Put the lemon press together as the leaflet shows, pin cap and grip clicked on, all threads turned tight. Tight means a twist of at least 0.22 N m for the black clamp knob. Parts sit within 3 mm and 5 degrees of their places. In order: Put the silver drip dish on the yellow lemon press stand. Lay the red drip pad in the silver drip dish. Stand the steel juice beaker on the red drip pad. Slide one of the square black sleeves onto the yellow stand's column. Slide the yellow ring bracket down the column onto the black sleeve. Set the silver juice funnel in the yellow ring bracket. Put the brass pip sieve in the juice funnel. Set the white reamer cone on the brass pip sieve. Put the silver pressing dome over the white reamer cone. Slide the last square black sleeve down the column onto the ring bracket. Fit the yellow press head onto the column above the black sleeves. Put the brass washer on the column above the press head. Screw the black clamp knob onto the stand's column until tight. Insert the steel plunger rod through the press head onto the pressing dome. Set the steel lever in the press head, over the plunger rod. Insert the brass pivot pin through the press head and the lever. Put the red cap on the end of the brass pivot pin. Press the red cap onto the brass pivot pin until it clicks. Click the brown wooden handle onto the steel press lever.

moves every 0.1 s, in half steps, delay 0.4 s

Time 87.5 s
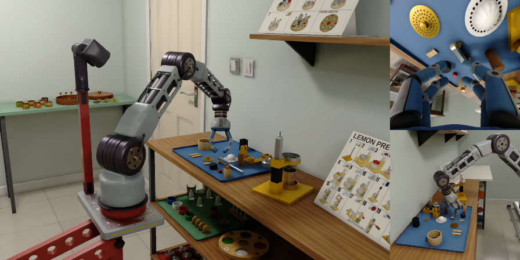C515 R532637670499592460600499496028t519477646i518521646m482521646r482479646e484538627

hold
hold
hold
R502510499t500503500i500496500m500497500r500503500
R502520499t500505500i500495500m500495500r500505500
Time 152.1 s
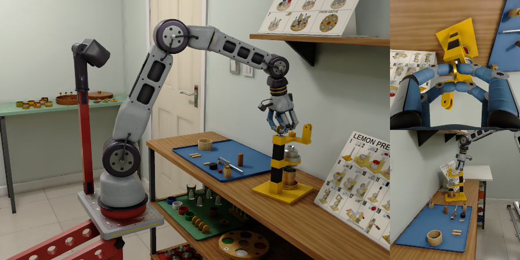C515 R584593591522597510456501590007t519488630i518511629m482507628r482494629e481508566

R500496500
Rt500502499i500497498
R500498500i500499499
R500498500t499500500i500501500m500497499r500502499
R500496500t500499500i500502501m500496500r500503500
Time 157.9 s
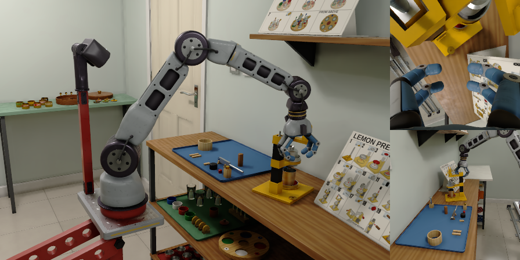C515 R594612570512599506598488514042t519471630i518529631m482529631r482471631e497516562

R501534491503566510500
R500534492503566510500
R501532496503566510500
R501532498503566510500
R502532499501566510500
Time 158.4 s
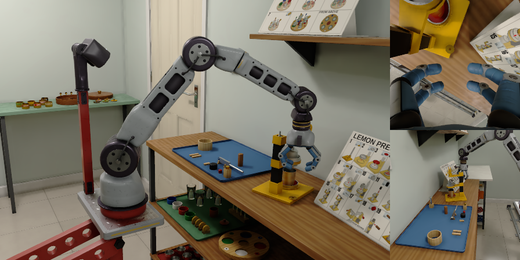C515 R594621566505600505591498458042t519471630i518529631m482529631r482471631e504521560

R502530501501566510500
R502532506501566510500
R500530508501566510500
R499530511501564510500
R498530515499564511500
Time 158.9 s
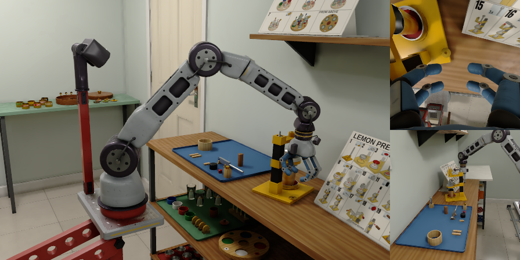C515 R594628565500600506558505419042t519471630i518529631m482529631r482471631e509525560

R495530518499566509500
R494532523499566511500
R491530526499566511500
R492532530497566511500
R489532533497564511500
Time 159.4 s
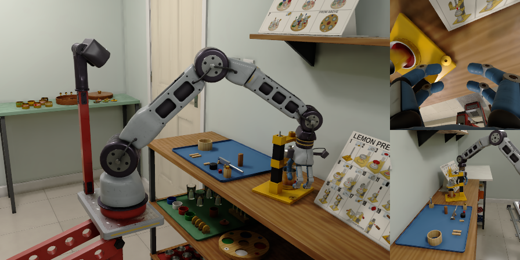C515 R594637568495600508499508400042t519471630i518529631m482529631r482471631e513529560

R489532533497562511500
R490524530497554511500
R492520523499542509500
R496512514499524504500
hold
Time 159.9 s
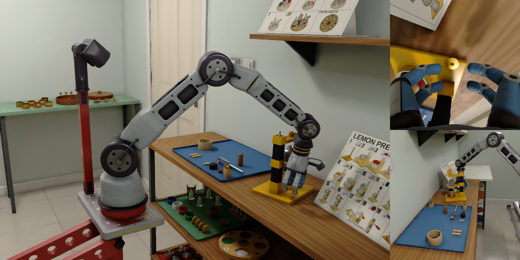C515 R592645575491599511445504417042t519471630i518529631m482529631r482471631e517533563

hold
hold
hold
R500516500
R500530500
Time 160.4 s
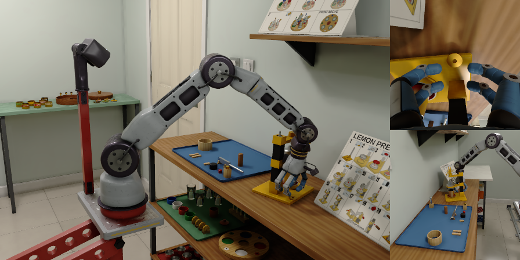C515 R590648579489599512426500433042t519471630i518529631m482529631r482471631e518535565

R500534500
R500522500
R500512500
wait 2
Rt500504501i500497501m500496500r500504500
Rt500506501i500496501m500495500r500505500
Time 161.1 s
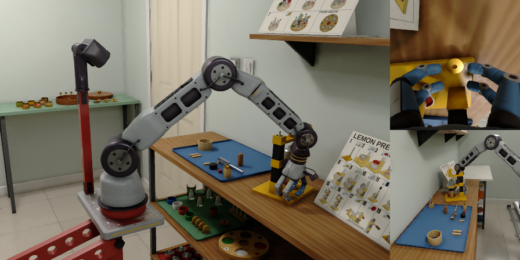C515 R590653579489599512426500433042t519471630i518529631m482529631r482471631e520537565

Rm500495500r500505500
Ri500495501m500495500r500505500
Ri500495500m500495500r500505500
Rt500502500i500495500m500495500r500505500
Ri500495500m500495500r500505500
Rt500503500i500495500m500495500r500505500
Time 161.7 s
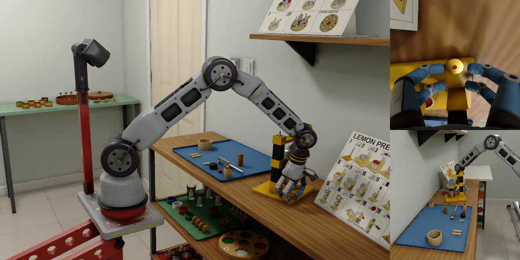C515 R590653579489599512426500433037t519476631i518529630m482525631r482475631e520537565

Ri500495500m500495500r500505500
Rt500504500i500495500m500495500r500505500
Ri500495501m500495500r500505500
Rt500504500i500496501m500495500r500505500
Rt500499500i500501500m500495500r500505500
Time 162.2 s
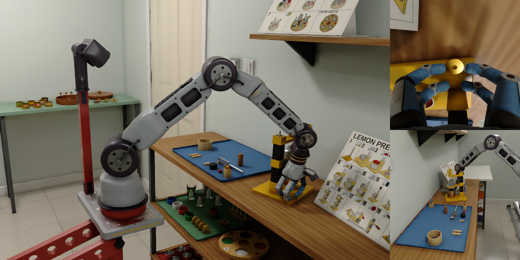C515 R590654579489599512426500433031t519478631i518525630m482518631r482482631e520537565

Ri500501500m500495500r500505500
Rm500495500r500505500
Rt500501501m500497500r500503500
Rt500504500i500497500m500498498r500502498
Rt500505499i500495499m500496497r500504497
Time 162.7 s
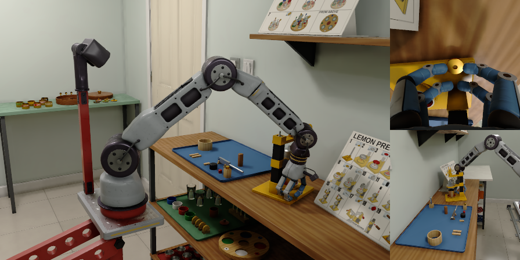C515 R590653579489599512426500433025t519480631i518521631m482510631r482490631e520537565

Rr500504497
R498504499501500502500t500505499i500493498m500496498r500505498
hold
Rm500496498r500504498
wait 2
R498500501
R498494501
R500482500
R501464498
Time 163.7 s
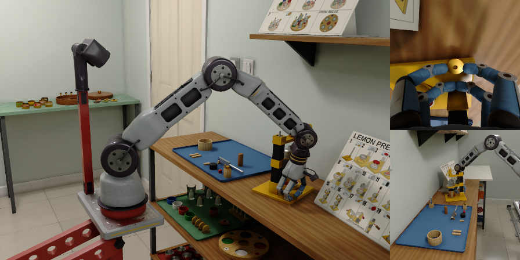C515 R590653579489599512426500433024t519481631i518521630m482506630r482494630e520537565

R504436493502508499500
R506408486504512501500
R504380486506502500500
R501366489508488498500t500503498i500495499m500497499r500502499
R498356499509480495500i500496499m500498499
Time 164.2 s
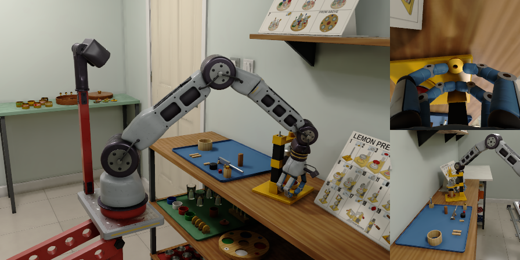C515 R590649579489599512426500433023t519482631i518521631m482506630r482494630e519536565

R495358504510478497500
R492366515508472498500i500496498
R486382521504466499500i500495497m500497498r500503498
R474406531500456500500t500503498
R464432534496446501500t500504498i500494497m500496498r500504498
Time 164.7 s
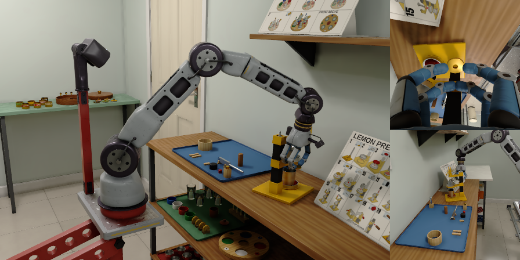C515 R591621577490598517428505431023t519482631i518521631m482507630r482494630e509525562

R458454540495440504500
R455468539493438504500
R460486533490446503500t499503498i500496498m500498499r500502499
R468500524492458502500
R483504513494478502500
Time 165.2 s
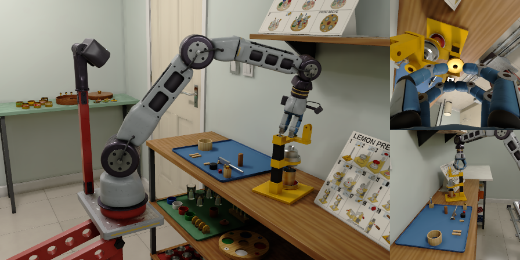C515 R585593584485598514459507409023t519482631i518521631m482506630r482494630e502519564

R493500504498492501500
R500500500
hold
hold
hold
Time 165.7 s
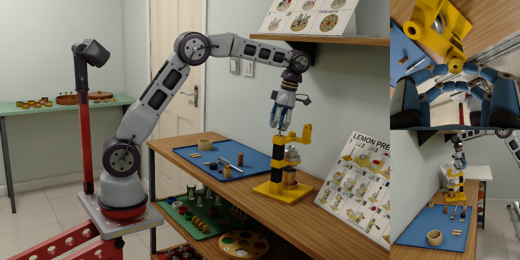C515 R577590590480598502493500400023t518482631i518521631m482507630r482494630e498517570

R496502501
R494504502
R494504502
hold
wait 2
R498502501
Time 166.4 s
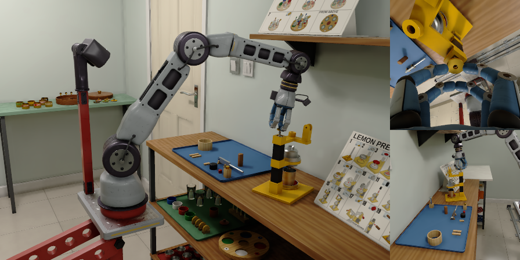C515 R577591590480598502493500400023t518482631i518521631m482507630r482494630e497517570

R496506501
R496506501
R498506501
hold
hold
hold
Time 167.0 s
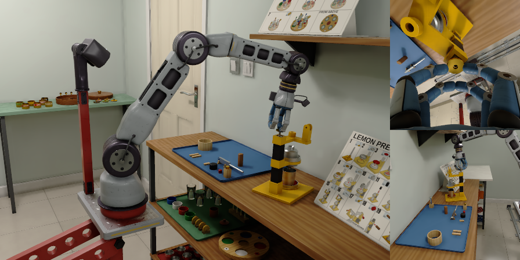C515 R576592590480598502493500400023t518482631i518521631m482507630r482494630e497517570

R501502498
R501506498i499495498
R500510500i499495498
R500512500t501503499i499495498
R500512500i499495498
R500510500i498496498
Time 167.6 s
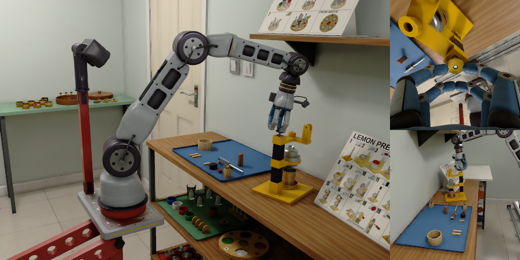C515 R576592590480598502493500400023t518482631i518521631m482507630r482494630e497517570

R500508500i498496498
Ri498496499
Ri498496499
Ri498496499
Ri498496498
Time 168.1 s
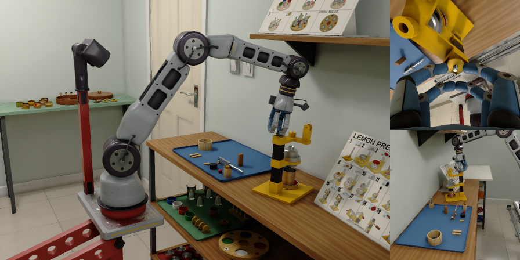C515 R576595590480598502493500400023t519482631i518521631m482507630r482494630e497517570

Rt500501499i499498499m500499499r500501499
Rt500500499i500500499m500499500r500501500
Rt500499500i500501500m500501500r500499500
hold
Rt500498500i500502500m500503500r500497500
Rt500496500i500505500m500510500r500490500
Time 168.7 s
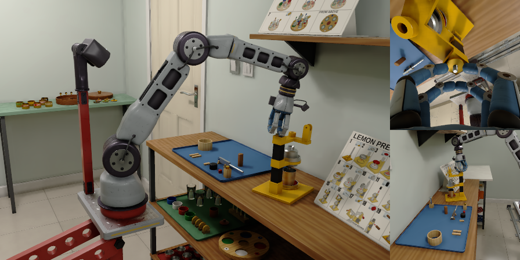C515 R576595590480598502493500400023t519482631i518521631m482507630r482494630e497517570

R500496500t500493500i500508500m500515500r500485500
R502492499t500492500i500510502m500516500r500484500
R504486501t500492501i500510504m500513500r500486500
R504482501t500496501i500506503
R504482499t500499500i500502500r500496500
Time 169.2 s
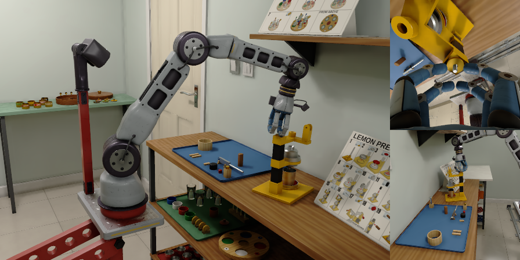C515 R576595590480598502493500400028t519479631i518523631m482511630r482490630e497517570

R502490499i500499498
Ri500498497
Ri500497497
hold
Ri500498500m500500501
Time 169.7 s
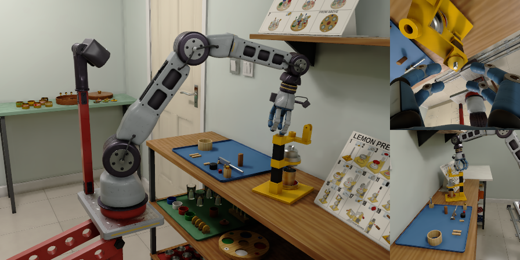C515 R576592590480598502493500400048t519470632i518534634m482528630r482471631e497517570

Rt500496505i500504506m500506506r500494506
Rt500484512i500518514m500519514r500481514
Rt499468515i500533515m500534515r500466515
Rt499466510i500536509m500536509r500463509
Rt500475503i500523502
Rt500487499i500510499m500511499
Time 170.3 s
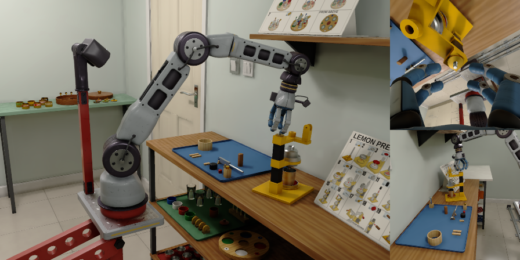C515 R577592590480598502493500400050t519468635i518534635m482533635r482467635e498517570

Rt500494499i500503500
hold
R496500501500498500500t500505500i500497500m500498500r500501500
R472506504497486505500t500509500i500493500m500494500r500505500
R443512511497472509500t500511500i500491500m500491500r500508500
R422524524499454511500t500510500i500490500m500490500r500510500
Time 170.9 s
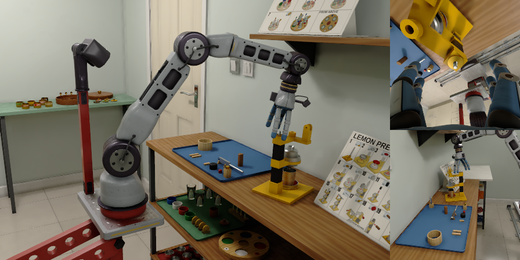C515 R577592590480598502493500400126t518426647i518574646m482573646r482426647e498517570

R418532531503442510500t500507500i500490500m500490500r500510500
R422538540509436508500t500505500i500490500m500490500r500510500
R433538541512434507500t500504500i500489500m500489500r500510500
R448536541514434504500t500505500i500489500m500489500r500510500
R461534537516434504500t500506500i500489500m500489500r500510500
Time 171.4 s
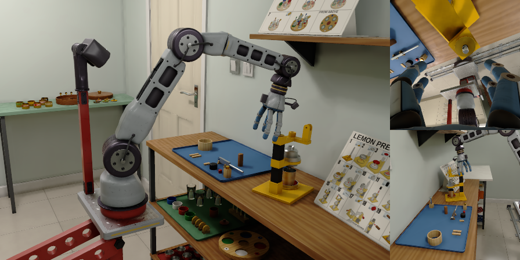C515 R567594592475597497511499401109t518439647i518564647m482564647r482435647e493514571

R471532534515434502500t500507500i500489500m500489500r500511500
R476532532515434500500t500508500i500489500m500489500r500511500
R480530531515434500500t500508500i500489500m500489500r500511500
R485530532515434500500t500508500i500488500m500488500r500511500
R485530534512434498500t500508500i500495500m500495500r500510500
